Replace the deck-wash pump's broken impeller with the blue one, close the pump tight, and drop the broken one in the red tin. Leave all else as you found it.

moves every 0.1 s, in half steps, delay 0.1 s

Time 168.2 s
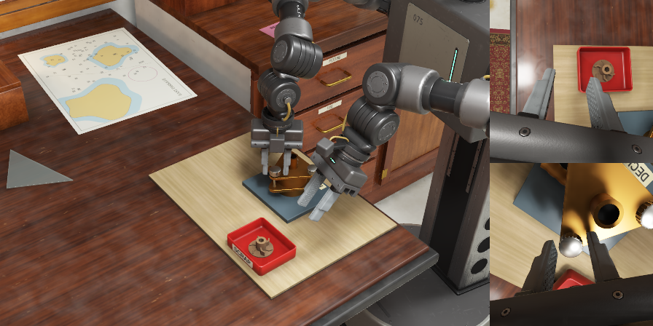C538 R520743553500600500600500506035e526654612 L532723497449583477460500591037e610649473

R499498501500384500500e518470495
R500500500500384500500
R501500501500384500500e510486498
R501500501500384500500e501498501
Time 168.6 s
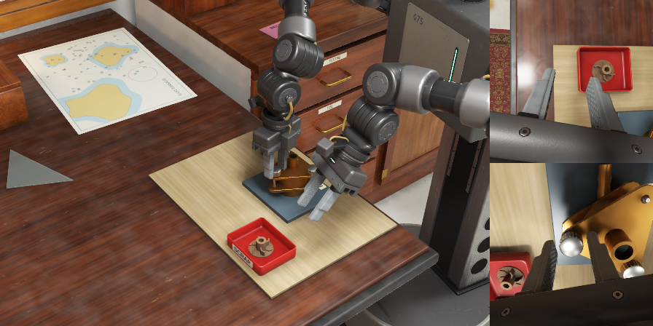C538 R520743553500600501560500580035e529648611 L532723497449583477460500591037e610649473

R499500501499386501500e497502503
R499500501499384501500e499498501
R500500500500384500500e500498500
R501498499500384500500e500500500
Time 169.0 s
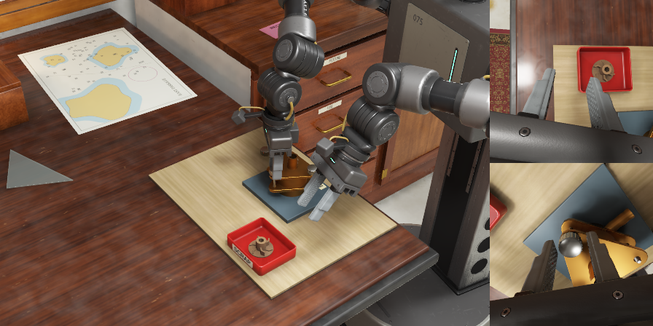C538 R519743553500600500478500598035e530647611 L532723497449583477460500591037e610649473

R500500500500384500500e500502500
R500500500500382500500e499502501
R500498500500384500500e500498500
R500500500500386500500e500498500
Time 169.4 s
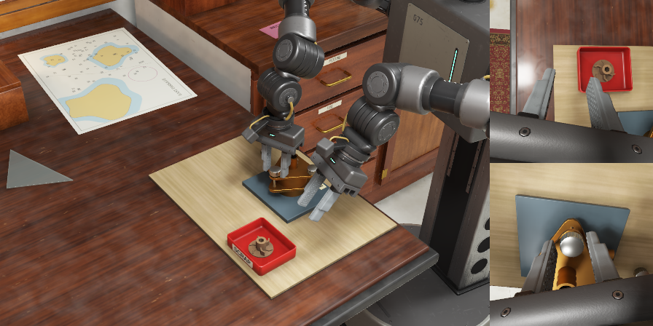C538 R520743553500600500411500546035e530647611 L532723497449583477460500591037e610649473

R500500500500384500500e500500500
R500500500500384500500e499502501
R500500500500384500500e501498501
R499500501500384500500e501498501
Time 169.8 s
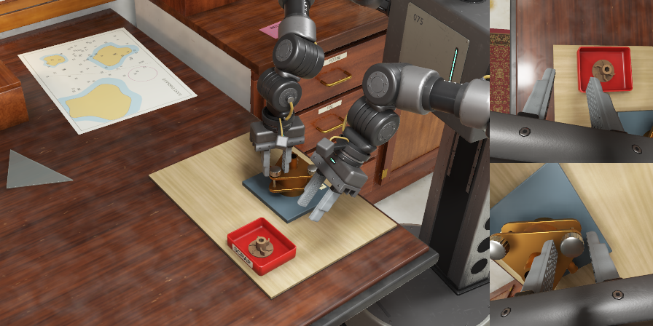C538 R519743553500600500407500463035e530647611 L532723497449583477460500591037e610649473

R501498501500384500500e499500501
R500498500500384500500e499502501
R500500500500384500500
R500502500500400500480
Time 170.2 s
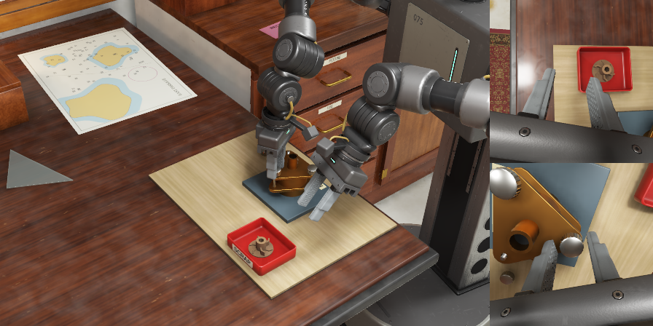C538 R519743553500600500468500405035e530647611 L532723497449583477460500591037e610649473

R501500501500482500500
R501498501500568500500
R499500501500610500500
R499500501500622500500
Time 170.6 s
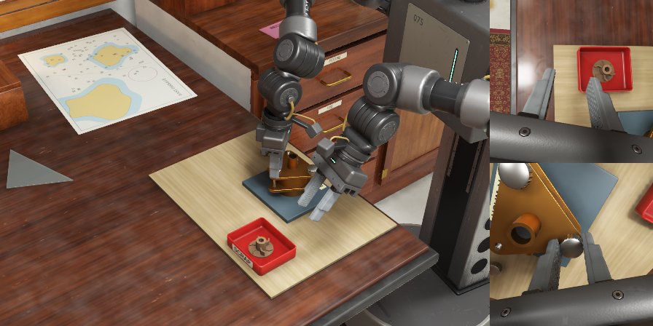C538 R520743553500600500464500407025e530647611 L532723497449583477460500591037e610650473

R499500501500620500500
R499500501500618500500
R500500503500618500500
R500500503500618500500
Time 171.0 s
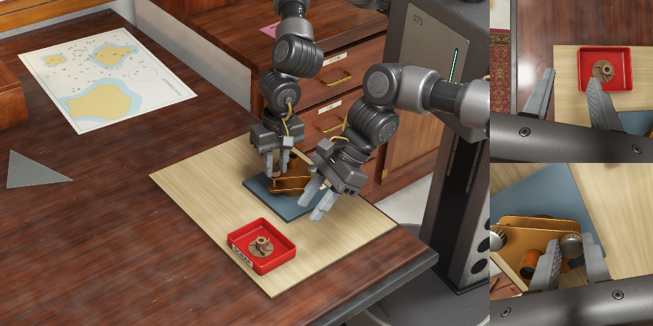C538 R519743553500600500405500470025e526653612 L532723496449583477460500591037e610650473

R500500503500618500500e492514503
R502500504500620500500e499500501
R502500504500618500500e500498500
R503500503501618499500e499504501
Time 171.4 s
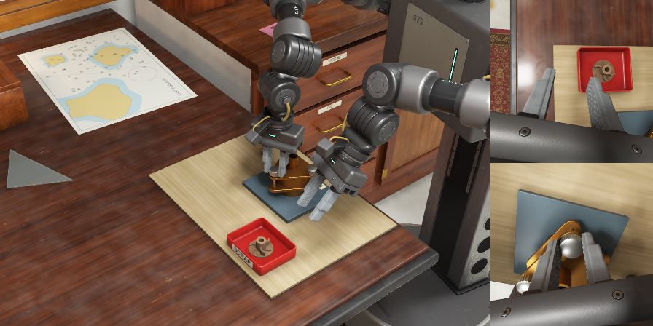C538 R519743553499600500417500555025e524656612 L532723496449583477460500591037e610649473

R503500503501618499500e500502500
R503500503500618500500e500500500
R504500501500618500500e500500500
R504500501499618499500e500498500
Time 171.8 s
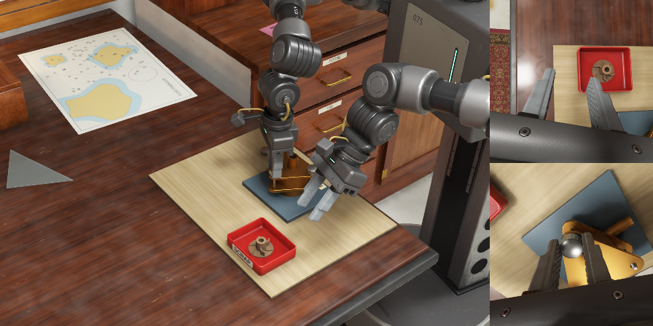C538 R519743553499600500489500599025e524656612 L532723497449583477460500591037e610649473

R504500501499618499500e500498500
R503500500499618499500e500500500
R504500498499618499500e500500500
R504500498499618499500e500498500
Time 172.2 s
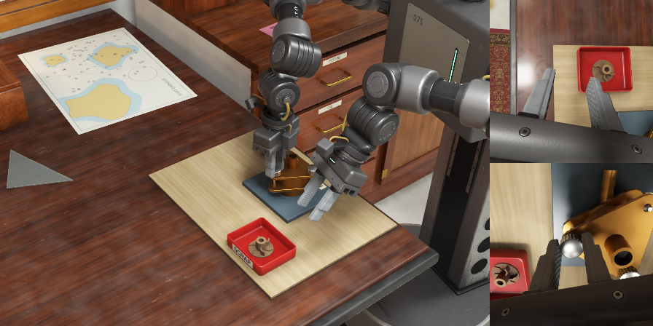C538 R519743553499600500570500571025e524656612 L532723497449583477460500591037e610649473

R504500498499618499500e497504500
R503500497499618499500e497502503
R501500499499620499500e500498500
R501500499500618500500
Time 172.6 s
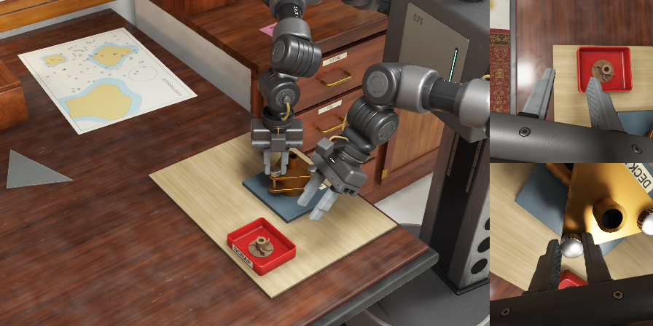C538 R519743553500600500600500490025e524656612 L532723497449583477460500591037e610649473

R500500497500618500500e497508500
R500500497499602499510e499502501
R500500497499520501500
R499500499500432500500
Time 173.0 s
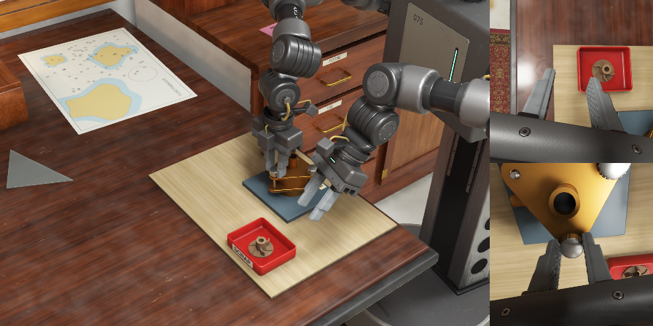C538 R520743553500600500566500425033e524657612 L532723497449583477460500591037e610649473

R500500500500388500500e513472498 L500500500
R501500501500380500500
R500498503500382500500
R500498500500380500500e517472496
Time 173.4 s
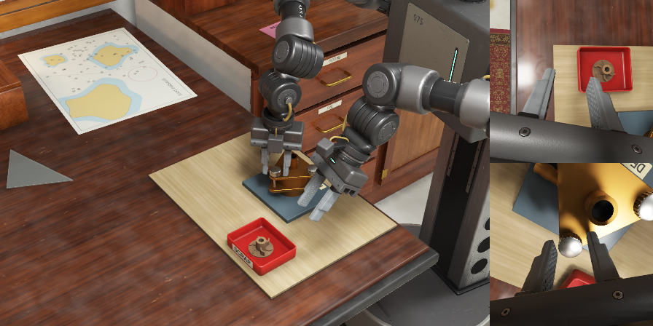C538 R520743553500600500600500495035e526653612 L532723497449583477460500591037e610649473

R500500500500382500500
R500500500500384500500
R500500500500382500500e503496500
R500498500500382500500e494506503
